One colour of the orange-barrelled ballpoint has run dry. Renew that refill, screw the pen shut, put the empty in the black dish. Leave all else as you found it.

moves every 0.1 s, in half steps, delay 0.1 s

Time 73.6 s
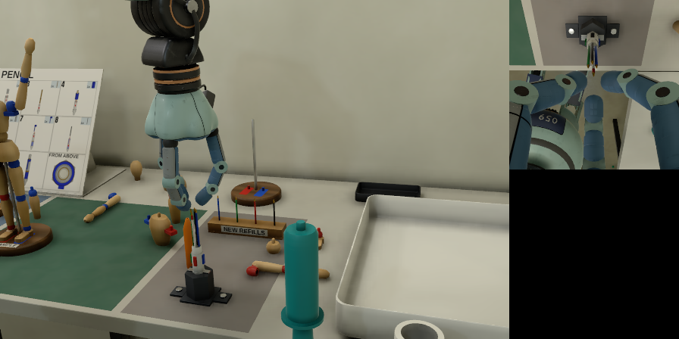C519 R477568420501600501568500427015t500484646i513508646m487507646e423457372

R501526502
R500524500t500504500i496498500m503498500
R500518500
R500510500t500500501i496498500m504498500
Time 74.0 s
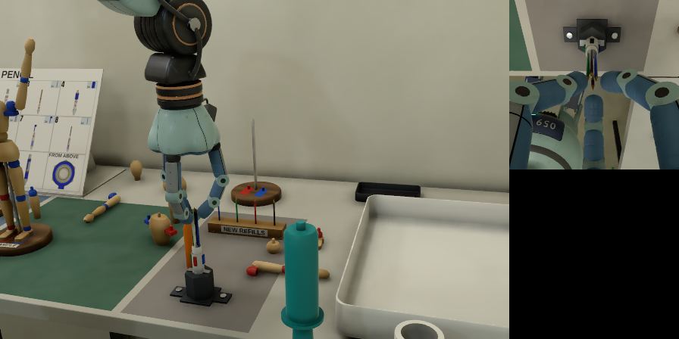C519 R477574421501600501568500427010t500487646i511507647m488506646e426458374

R500504500t500497500i496497500m504498500
Rt500497500i496497500m504498500
Ri496497500m504498500
Ri495497500m504498500
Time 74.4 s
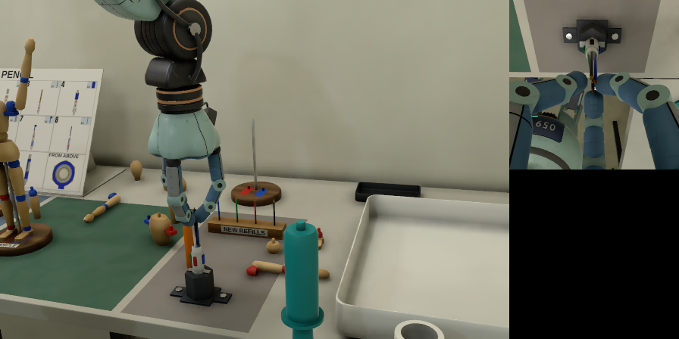C519 R477575421501600501568500427006t500484647i508504647m492504646e426459375

Rm504498500
Rt500503499i496498497m503498498
Rt500507497i491495494m508496495
Rt500510496i488493491m511494492
